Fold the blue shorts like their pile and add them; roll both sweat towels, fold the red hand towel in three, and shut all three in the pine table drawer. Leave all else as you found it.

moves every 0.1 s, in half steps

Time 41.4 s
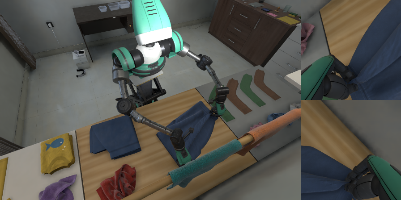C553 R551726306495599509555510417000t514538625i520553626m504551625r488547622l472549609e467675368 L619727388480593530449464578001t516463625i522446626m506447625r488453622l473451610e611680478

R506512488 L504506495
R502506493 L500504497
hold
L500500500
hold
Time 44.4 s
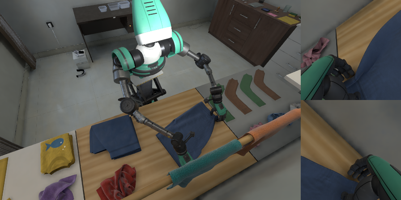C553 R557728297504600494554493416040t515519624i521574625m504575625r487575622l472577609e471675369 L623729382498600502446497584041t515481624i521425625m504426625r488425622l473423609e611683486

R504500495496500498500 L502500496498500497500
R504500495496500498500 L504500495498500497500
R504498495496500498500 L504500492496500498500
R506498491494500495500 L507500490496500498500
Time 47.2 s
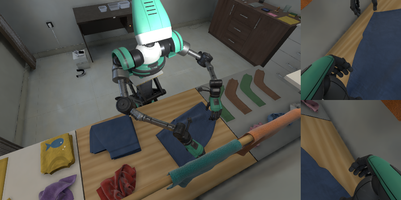C553 R567711312508599493585489448062t515508624i521585625m504585625r487586622l472588609e467671366 L603711378501600500494500600062t515492624i521415626m504415625r488414622l472412609e613678485

R530490550505474506500 L416488504500532503500
R531492552505474506500 L414490504501530502500
R535492554505474506500 L407492502500530500500e496500478
R535494554505476506500 L403494500500530500500
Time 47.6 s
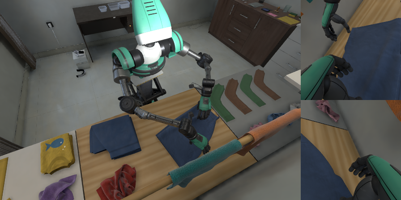C553 R574709323504600497594495465062t515508624i521585625m504585625r487586622l473588609e472670367 L584710379500600500516500599062t515492624i521415626m504415625r488414622l472412609e612679482

R535494551505478506500 L406494500500528500500
R532496543504480505500 L414494498500524500500
R527498533502484503500 L434498499500520500500
R518500524502490503500 L454500499501514502500
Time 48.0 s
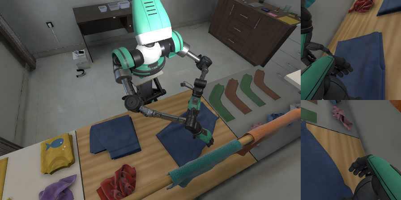C553 R580709332501600500598499478062t515508624i521585625m504585625r487586622l473588609e479669369 L568709379501600500533500595062t515492624i521415626m504415625r488414622l472412609e610680476

R509498513 L476500501
L490498500
hold
hold
L500500500
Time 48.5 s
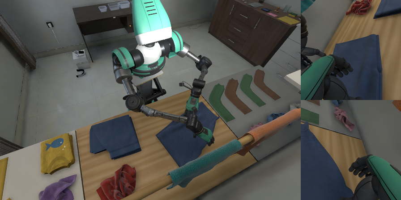C553 R581709333500600500598500479062t515508624i521585625m504585625r487586622l473588609e480669370 L566709379500600500534500594062t515492624i521415626m504415625r488414622l472412609e609681475

R495500496 L496500498 B500501501
R488500494 L491500494500502500500 B500502504
R480500490500502500500 L486500491500504500500 B501503507
R473500487500504500500 L482500489500504500500 B501503509
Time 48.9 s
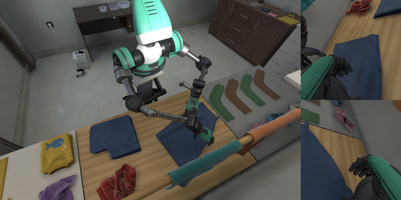C553 R581709332500600500598500479062t515508624i521585625m504585625r487586622l473588609e480669369 L566709378500600501534500594062t515492624i521415626m504415625r488414622l472412609e609681475

R467500482500506500500e466498488 L475498486499504498500 B501504511
R459500478500506500500 L469498481499506498500 B501506514
R453498477500506500500 L463498480498508501500 B502507517
R449500475500506500500 L462500478498508501500 B502508519
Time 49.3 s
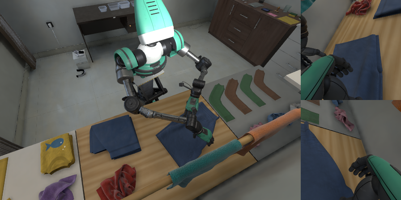C553 R580709332501600500598499479062t515508624i521585625m504585625r487586622l473588609e479669367 L566709378500600500534500594062t515492624i521415626m504415625r488414622l472412609e609682474

R446500470500508500500 L458500476500508500500 B502508520
R439500468501508502500 L453500473500508500500 B502509521
R435498469501508502500 L450498472500508500500 B502509522
R433498467500510500500 L450498472500508500500 B502510523
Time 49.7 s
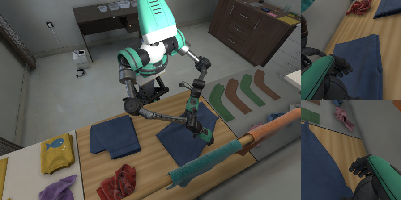C553 R580709332500600500598500480062t515508624i521585625m504585625r487586622l473588609e478671365 L566709378500600500534500594062t515492624i521415626m504415625r488414622l472412609e609682474

R435498466500510500500 L449498471500510500500 B502510524
R435500466500510500500 L447500472498510501500 B502510524
R435500466500508500500e442492493 L449500471498510501500 B502510524
R433502467501508502500 L450498472500508500500 B502509523
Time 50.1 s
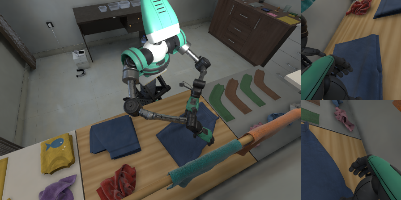C553 R581709332501600500598499480062t515508624i521585625m504585625r487586622l473588609e478671364 L566709378500600500534500594062t515492624i521415626m504415625r488414622l472412609e608682475

R437498469501508502500 L451498474500508500500 B502509522
R441498471500508500500 L454500474500508500500 B502509521
R447500472500508500500 L458500476499508498500 B501508519
R451500474500508500500 L462498478499508498500e484490472 B501507518
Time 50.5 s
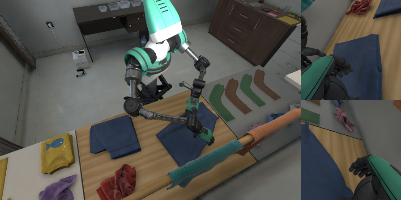C553 R581709333500600500598500480062t515508624i521585625m504585625r487586622l473588609e478670363 L566709379500600500534500594062t515492624i521415626m504415625r488414622l472412609e606682476

R455498476500506500500 L466498480498506501500 B501506516
R460500480501506502500 L470498483498504501500 B502506514
R471500484 L475500486500504500500 B501505511
R478498487500504500500 L483500490500504500500 B501504508
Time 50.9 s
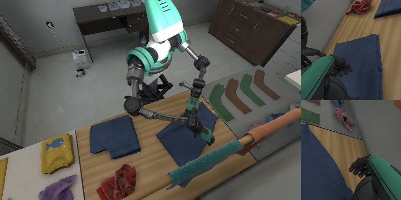C553 R581709333500600500598500480062t515508624i521585625m504585625r487586622l473588609e478669363 L566709379500600500534500594062t515492624i521415626m504415625r488414622l472412609e606680477

R484498492 L488498494 B500502506
R489500496 L492498496
hold
hold
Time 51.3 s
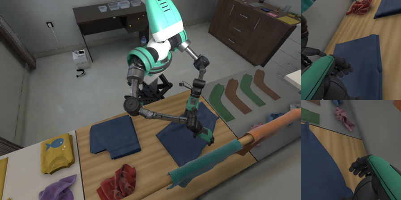C553 R581709333500600500598500480062t515508624i521585625m504585625r487586622l473588609e478668364 L566709379500600500534500594062t515492624i521415626m504415625r488414622l472412609e605680477

hold
hold
R503498500500494500500 L496500498500506500500
R504500499500486500500 L491500494500510500500
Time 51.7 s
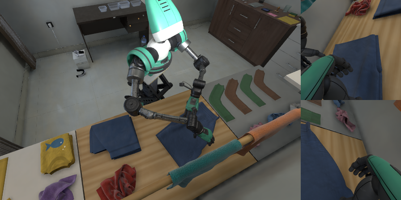C553 R581709333500600500598500483062t515508624i521585625m504585625r487586622l473588609e478668364 L565709378500600500536500593062t515492624i521415626m504415625r488414622l472412609e605680476

R507502500500478500500 L487502489500516500500
R507506500500474500500 L485504486500522500500
R507508500500470500500 L483506487500526500500
R507510500500470500500 L484510489500524500500
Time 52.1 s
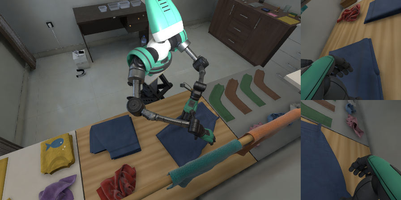C553 R583710332500600500600500502062t515508624i521585625m504585625r487586622l473588609e482670364 L562710376500600500551500586062t515492624i521415626m504415625r488414622l472412609e602680473

R507512500500470500500 L486514491498524501500
R507516500500470500500 L488516491498524501500
R506518501500470500500 L488518491499524498500e491490484
R506520501500470500500 L490522493499524498500e497480485
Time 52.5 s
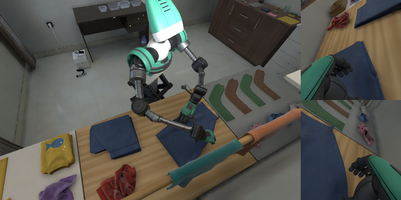C553 R584714332500600500597500524062t515508624i521585625m504585625r487586622l473588609e488671364 L560714374500600500565500576062t515492624i521415626m504415625r488414622l472412609e600679470

R504524499500470500500 L491524494500524500500e498480487
R504526499498470501500 L494526495500524500500e495482486
R502530499498470501500 L496530498500524500500e492486486
R500530500500472500500 L499530498500524500500e491488487
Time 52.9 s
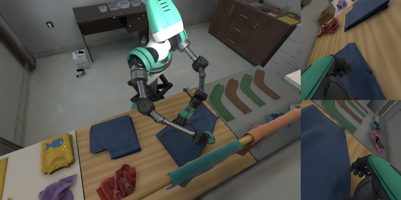C553 R585720332500600500589500545062t515508624i521585625m504585625r487586622l473588609e496672366 L559720373500600500578500563062t515492624i521415626m504415625r488414622l472412609e599675467

R500536500500478500500 L497536500500520500500e490492490
R500540500500484500500 L500540500500514500500e494494492
R500536500500490500500 L500536500500508500500e495494494
R500530500 L500530500500504500500e498494497
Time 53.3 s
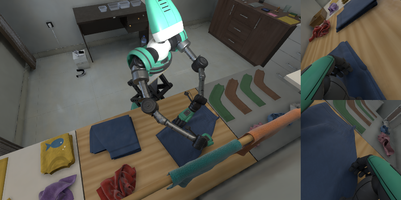C553 R585728332500600501584500555062t515508624i521585625m504585625r487586622l473588609e502674367 L558728373500600500583500555062t515492624i521415626m504415625r488414622l472412609e597674465

R501516502498498501500 L500516500e499496498
R498506501 Le500498500
L498500501
hold
hold
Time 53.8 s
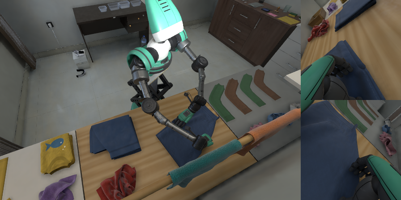C553 R585729332499600500584501555062t515508624i521585625m504585625r487586622l473588609e503674368 L558730373500600500584500555062t515492624i521415626m504415625r488414622l472412609e597673464

hold
R500500500
R500502500 L500502500
R500506500 L500506500
R500506500 L500508500
R500506500 L500506500
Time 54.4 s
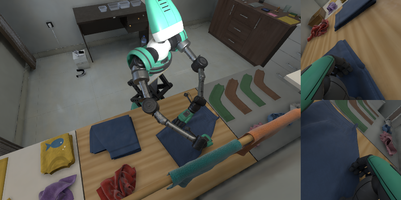C553 R585730332499600500584500555062t515508624i521585625m504585625r487586622l473588609e503675368 L558731372500600500584500555062t515492624i521415626m504415625r488414622l472412609e596674464

R498506501 L500506500
R498508501 L500506500
R500508500500500500500 L500508500
Rm500501501 L500508500
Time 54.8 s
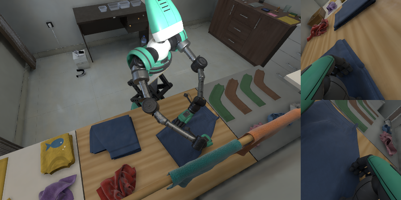C553 R585731332500600500584500555062t515508624i521585625m504585625r487586622l473588609e503675368 L558732373500600500584500555062t515492624i521415625m504415625r488414622l472412609e596674464

hold
Ri500500501
hold
Rt500501501 Li500499500
hold
Lt501499500
Rt500504500i500497500m500495500r500495500l500495500 Lt501495500i500505500m500505500r500505500l500505500
Rt500503500
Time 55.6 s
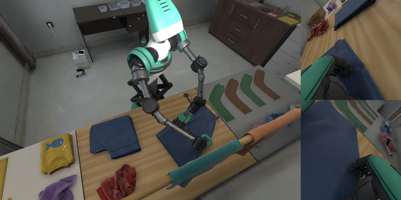C553 R585731332500600500584500555061t515508625i521585626m504584625r487585622l473587609e503675368 L558732372500600500584500555061t515492624i521416625m504415625r488415622l472413609e596674464

Rm500495500r500495500l500496500 Lt500495500r500505500l500505500
Rt500503500i500497500m500495500r500495500l500496500 L501508502t500495500i500505500m500505500r500505500l500505500
Ri500497500m500495500r500495500l500496500 Li500505500m500505500r500505500l500505500
Ri500496500m500495500r500495500l500496500 Lt501495500i500505500m500505500r500505500l500505500
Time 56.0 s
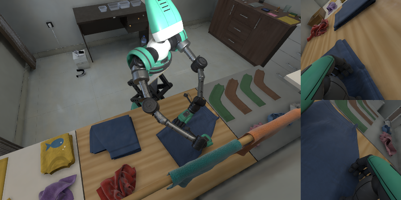C553 R585731332500600500584500555056t515510625i521582626m504580626r487578622l473580609e503675368 L558732373500600500584500555054t514490624i521420626m504420625r488422622l473420609e596674464

Rt500504500i500496500m500495500r500495500l500496500 L502506499t501495500i500505500m500505500r500505500l500505500
Ri500495500m500494500r500495500l500496500 Lt501495500i500505500m500505500r500505500l500505500
Ri500494500m500494500r500495500l500496500 Lt501495500i500505500m500505500r500505500l500505500
Rt500505500m500494500r500495500l500496500 L501508502500500500500t500495500i500506500m500505500r500505500l500505500
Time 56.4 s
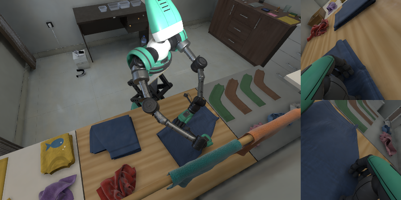C553 R585731332500600500584500555050t515511625i521578626m504576626r488572622l472576609e503675368 L558732372500600500584500555048t515487624i521424626m504424625r488428622l472426609e596674464

Ri500493500m500494500r500495500l500496500 Lt500494500i500506500m500505500r500505500l500505500
Rt500505499i500493499m500494499r500495500l500496500 Li500506500m500505500r500505500l500505500
Rt500506499i500493499m500494499r500495500l500495500 Lt501494500i500507500m500505500r500505500l500505500
Rt500506500i500493500m500494500r500495500l500495500 Lt501494500i500507500m500505500r500505500l500505500
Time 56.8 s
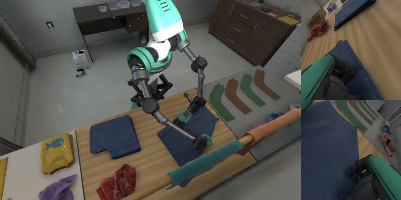C553 R585731332500600500584500555041t515515624i521572625m504569625r488566622l472571609e503675368 L558732373500600499584501555040t514485624i521429626m504429625r488434622l472433609e596674464

Rt500506500i500495500m500495500r500495500l500495500 L503506500t501493500i500507500m500505500r500505500l500505500
R497510500t500506500i500495500m500495500r500495500l500495500 Lt501493500i500508499m500505500r500505500l500505500
Rt500507500i500493500m500494500r500494500l500494500 L503508500t501493500i500508499m500505500r500505500l500505500
Rt500507500r500494500l500494500 Lt501493500i500508499m500505500r500505500l500505500
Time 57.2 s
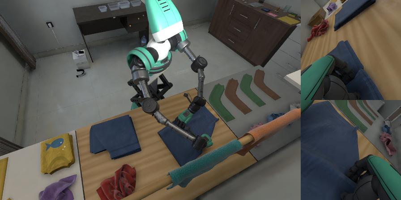C553 R585731332500600500584500555032t515519625i521567626m504564625r488560622l472564609e503675368 L558732373500600499584500555030t514480625i521436626m504435625r488440622l472439609e596674464

R499508498t500507500i500494500m500495500r500494500l500494500 Lt501492500i500507500m500505500r500505500l500505500
Rt500508500i500492500m500494500r500494500l500494500 Lt501491500i500506500m500505500r500506500l500505500
Rt500508499i500492499m500494499r500494500l500494500 Lt501491499i500507499m500505500r500506500l500505500
R496510498t500509499i500492499m500494499r500494499l501494500 Lt501490499i500508499m500505500r500506500l500506500
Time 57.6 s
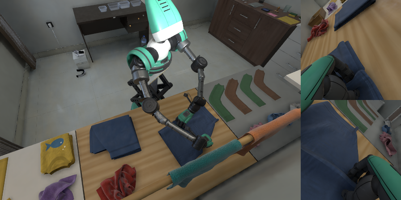C553 R585730333500600500584500555019t515524625i521560626m504558626r487553622l472556610e503675368 L558731373500600499584500555018t514475625i521443626m504441625r488446622l472445609e596674464

Rt500509499i500491499m500494499r500494499l501494500 Lt501490499i500507499m500505500r500506499l500506500
Rt500503499m500495500l500494500 Li500507499m500505500r500505499
Ri500493499m500495500 Lt501497500i500507499m500505500
Ri500497499m500495500 L502506499t501498499i500506498m500505500l501501500
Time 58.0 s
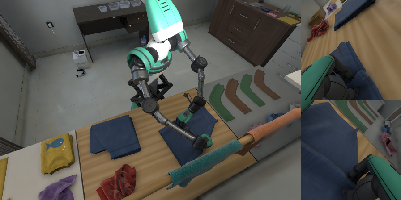C553 R585731332500600500584500555012t515526625i521554626m504552625r487548621l472549610e503675368 L558731373500600499584500555010t514472625i521448626m504446626r487451622l472451609e596674464

R499508498m500495500 Lm500506499
Rt500510499i499495498m500499499 L503508500i500502499m500506499
R496510498t501524494i498488495m501496497 Lt501485497i499504498m500502498
Rt503535487i498481492m501493495 Lt503471492i499510496m501505497
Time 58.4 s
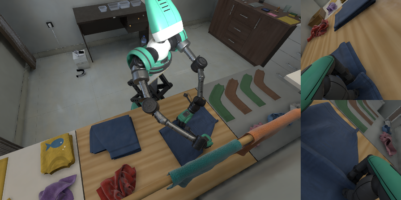C553 R585731332500600500584500555008t515528624i521552626m504551625r487547621l472549610e503675368 L558731372500600499584500555008t514474625i521453625m504450626r487452622l473451609e596674464

Rt504537484i498479490m501490495 Lt505460484i498516492m501508495
Ri499479490 L503508500t506459482i497519491m501509495
Rt504535484i498478490 Lt505460482
Rm501489495
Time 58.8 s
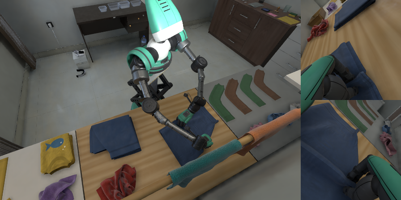C553 R585730333500600500584500555005t515531624i521552626m504551625r487548622l472549610e503675368 L558731373500600499584500555004t514469625i522451625m504449625r487452622l473451609e596674464

Rt504536484m501488495 Lm501510495
R499508498 Lt505460482
Ri497478489 Lm500511495
hold
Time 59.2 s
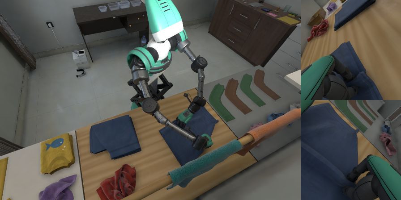C553 R585730333500600500584500555005t517530624i522551626m508550626r487548622l472549610e503675368 L558731373500600499584500555004t515469625i522451625m506449625r487451622l473451609e596674464

R496510498
hold
hold
Lt505460482
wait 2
R498502497 L502500499
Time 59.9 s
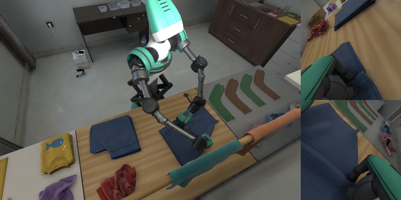C553 R585730333500600500584500555005t517530624i521550626m508550626r487548622l472549610e503675368 L558731373500600499584500555004t514469625i522450625m504450626r487451622l473451610e596674464

R498496497 L502492499
R498486497 L500482500
R497474500 L500472500i496522489
R498466501 L500468500e508476497
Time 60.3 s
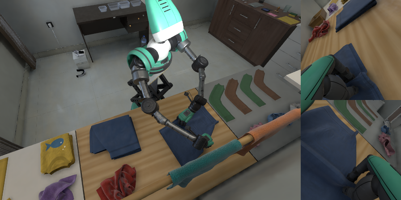C553 R585727332500600500584500555005t517530624i521550626m508550626r487548622l472549610e502674368 L558727372500600500584500555004t515468625i522450626m504449626r487451622l473451610e597673464

R497466500 L500466500e509466496
R499466498 L500466500e509470496
R500468500 L500468500503500500500
R500470500 L498468501
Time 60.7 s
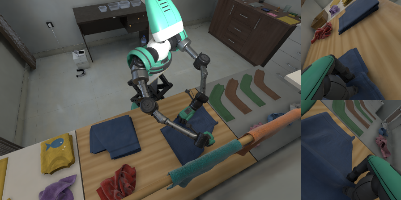C553 R585720332500600500584500555005t517530624i521550625m508550626r487548622l472549610e501672367 L559721372500600501584500555004t515468625i522450626m504449626r487451622l473451610e599667464

R500468500 L498468501
R499470498 L500470500
R499474498 L500474500
R500482500 L498482501
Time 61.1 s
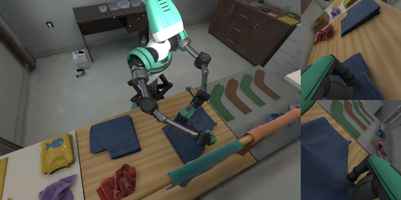C553 R585714332500600500584500555005t517530624i521550625m508550626r487548622l472549610e501670366 L559715372500600501584500555004t515468625i522450626m504449626r487451622l473451610e599665463

R500486500 L498488501
L500492500
hold
hold
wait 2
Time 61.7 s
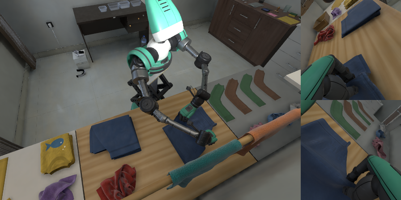C553 R585713332500600500584500555005t517530624i521550625m508550626r487548622l472549610e501669366 L559713372500600501584500555004t515468625i522450626m504449626r487451622l473451610e599664463

R500494503 L498494501
R500482503e505492506 L498482501e491506504
R500466500e511480514 L500468500e479502505
R500452500499500498500e516468518 L498456501499500498500e474490505
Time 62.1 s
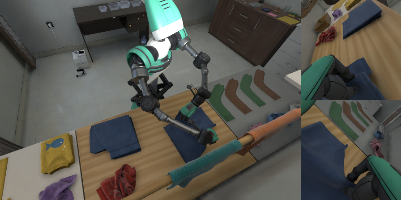C553 R585708332500600500584500555005t517530624i521550625m508550626r487548622l472549610e502667367 L559709372500600501584500555004t515468625i522450626m504449626r487451622l473451610e597664464

R498448501e516462518 L500450503e474482505
R498448501e515458517 L500450503e475474503
R498456501e513456515 L498456501e478470504
R500460500e513456515 L500460500e480468503
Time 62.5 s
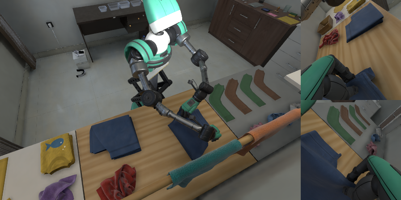C553 R584697332500600500584500555005t517530624i521550625m508550626r487548622l472549610e505659370 L558698372500600500584499555004t515468625i522450626m504449626r487451622l473451610e592659464

R500462500e513456515 L500464500e480468503
R501462502e513452515 L500462500e480466503
R500460500e512450513 L498458501e481464501
R500462500e512452513 L498462501e482466503
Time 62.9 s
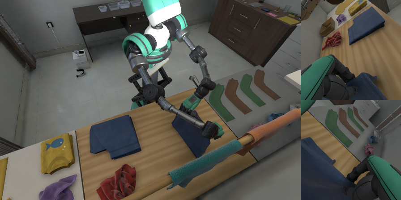C553 R585689332500600500584500555005t517530624i521550625m508550626r487548622l472549610e507649373 L558690372500600500584499555004t515468625i522450626m504449626r487451622l473451610e588651465

R500462500e512452513 L498464501e482466503
R500460500e512450513 L501460502e481464501
R500458500e514446512 L500458500e481462501
R500458500e514446512 L498458501e480462500
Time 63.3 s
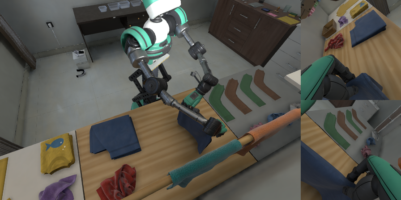C553 R585681332500600500583500555005t517530624i521550625m508550626r487548622l472549610e510638376 L559682372501600500584499555004t515468625i522450626m504449626r487451622l473451610e584644465

R500460500e515446514 L498460501e480466500
R500468500e517446513 L501468502e480468500
R500480500e516452511 L500480500501498502500e480476500
Re510474507 L500492500e484492499
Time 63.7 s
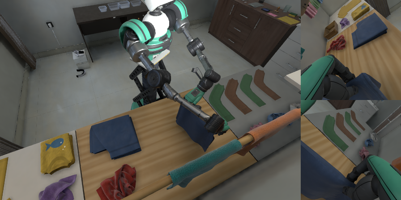C553 R585675332500600500583500555005t517530624i521550625m508550626r487548622l472549610e513627379 L559676372500600501583500556004t515468625i522450626m504449626r487451622l473451610e580637465

hold
hold
hold
R500494500500500500500
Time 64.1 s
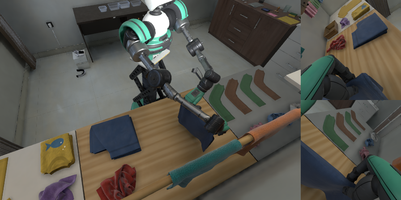C553 R585676332500600500583500555005t517530624i521550625m508550626r487548622l472549610e514627379 L559676372500600501583500556004t515468625i522450626m504449626r487451622l473451610e579637465

R498492501 L500494503
R500480503 L500480503
R501464502 L500464503e519478499
R504446505 L502446503e528464501
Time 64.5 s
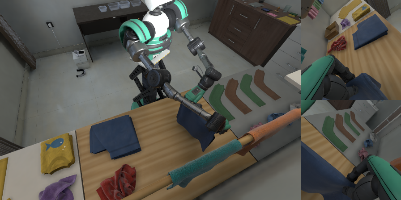C553 R585671332500600500583500555005t517530624i521550625m508550626r487548622l472549610e513626378 L559672372500600501583500555004t515468625i522450626m504449626r487451622l473451610e580636465

R508438507 L509438508e532460503
R511446512500502500500 L512446513500504497500e529462506
R515462517500506497500 L517464517500506497500e529466509
R519476523502510496500 L527476527502510496500e533472515
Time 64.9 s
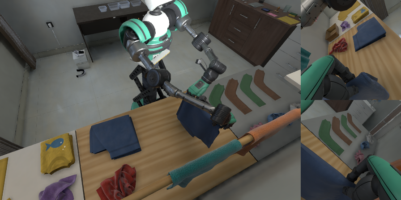C553 R588661334501600500585499553005t517530624i521550625m508550626r487548622l472549610e512626378 L562662375502600501585498553004t515468625i522450626m504449626r487451622l473451610e587628466

R526482528502510493500 L542480536502512493500e542472524
R530488535502512493500 L552486546502512493500e552472534
R536488538502512493500 L557488550502512493500e550476540
R534492540502512493500 L557492550502512493500e540488538
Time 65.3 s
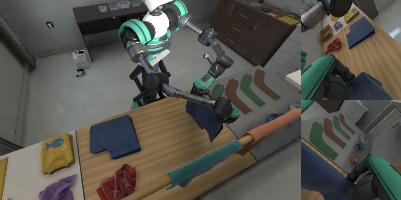C553 R595659342506600501589494545005t516530624i521550625m508550626r487548622l472549610e511632379 L573660385507600502589493545004t515468625i522450626m504449626r487451622l473451610e597623472

R532494536501512492500 L553494545502512493500e531494532
R530498535501512492500 L548498542502512493500
R530498535502512493500 L547498540502512493500
R530498535502510493500 L548496542502512493500
